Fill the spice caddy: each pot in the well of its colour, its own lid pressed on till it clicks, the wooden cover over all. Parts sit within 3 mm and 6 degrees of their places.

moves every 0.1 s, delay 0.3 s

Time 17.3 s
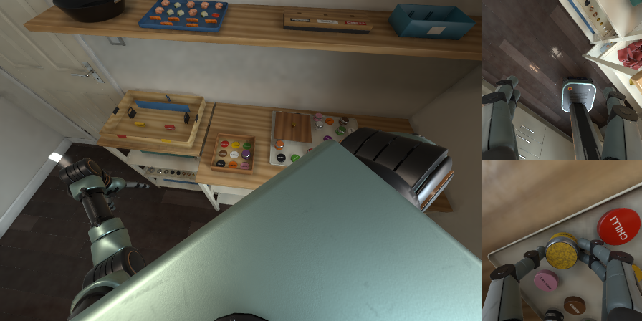C563 R641701349511599494414512549046t500468645i512531646m488532647e607592298 L380672296500600500582500558126t500575645i512426647m488426647e425621231

R492473503501498500500
R483467505501497500500
R471469508500494500500
R459477512499491500500
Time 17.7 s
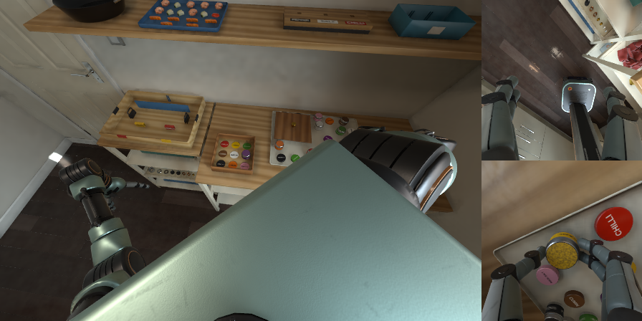C563 R641696350511599494414512549045t500469645i512531647m488531647e610588297 L380672296500600500582500558126t500575645i512426647m488426647e425621231

R451486515499489501500
R446492516500488501500
R448496515500488501500
R449497514500488500500
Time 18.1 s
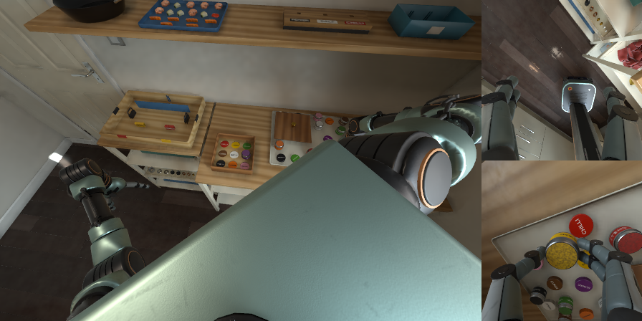C563 R627685355512599495409513539045t500469646i512531647m488531647e614567305 L380672296500600500582500558126t500575645i512426647m488426647e425621231

R448498514500488500500
R447499514501488500500
R446499515501488500500
R445498514500488500500
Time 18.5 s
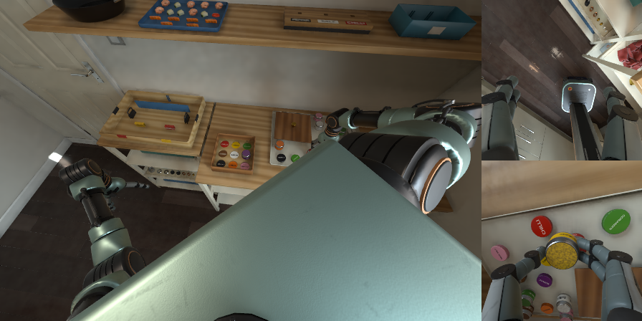C563 R604684361512599497403513522045t500469646i512531647m488531647e613572305 L380672296500600500582500558126t500575645i512426647m488426647e426621231

R447498513500488500500
R448499512501488500500
R446499511501488501500
R446499511500488500500
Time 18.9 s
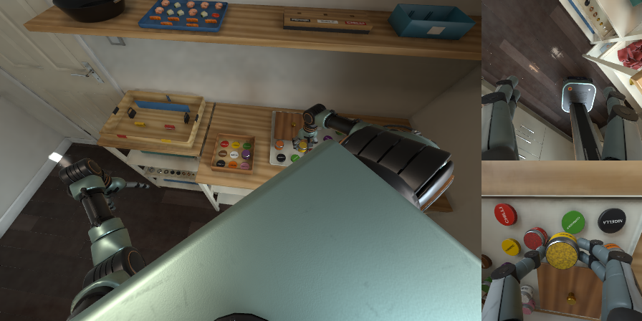C563 R581684368513599499401513504045t500469646i512531647m488531647e605592302 L380672296500600500582500558126t500575645i512426647m488426647e426621231

R446499511500487500500
R445499510501487500500
R446499509501488500500
R447498509500489500500
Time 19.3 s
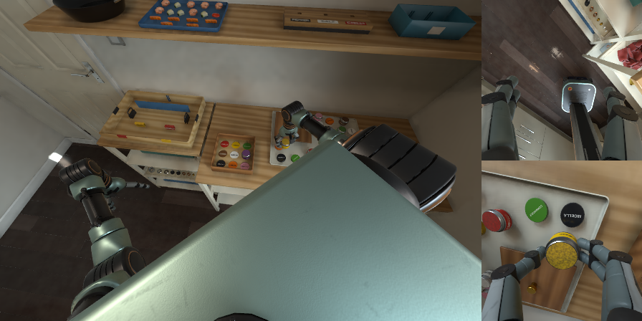C563 R558684374512599502402512486045t500469646i512531647m488531647e589608303 L380671296500600500582500558126t500575645i512426647m488426647e426621231

R447498508500488500500
R446498508501488500500
R446499507501488500500
R444499507500488500500
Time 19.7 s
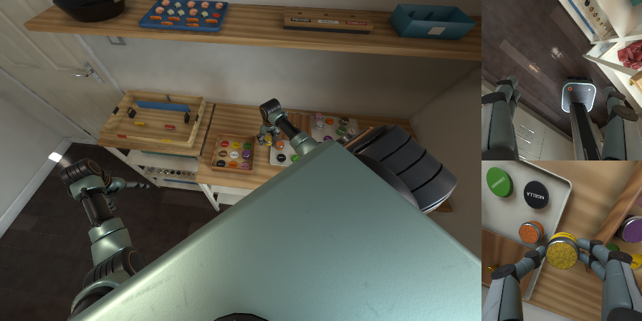C563 R535684379511599504406512468045t500469646i512531647m488531647e567618305 L380672296500600500582500558126t500575645i512426647m488426647e426621231

R446499506500488500500
R447498506501488500500
R451498505501489500500
R461498503500491500500
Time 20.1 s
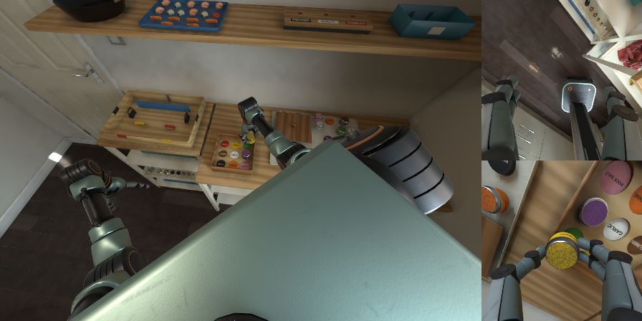C563 R511684383511599506413512451045t500469646i512531647m488531647e545620309 L380672295500600500582500558126t500575645i512426647m488426647e426621231

R474498501500494500500
R489498500
hold
R502499499501500501500
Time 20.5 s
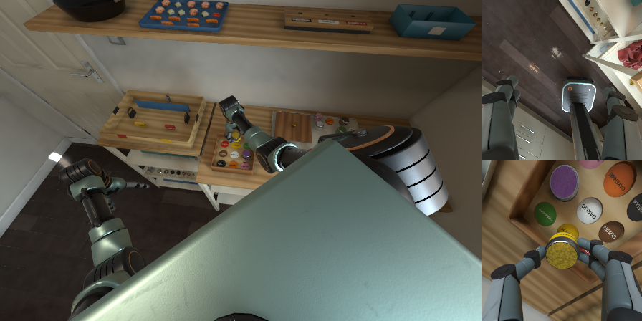C563 R492684385510599507422512439045t500469646i512531647m488531647e528615312 L380672295500600500582500558126t500575645i512426647m488426647e427621230

hold
hold
R505506497
R509515495
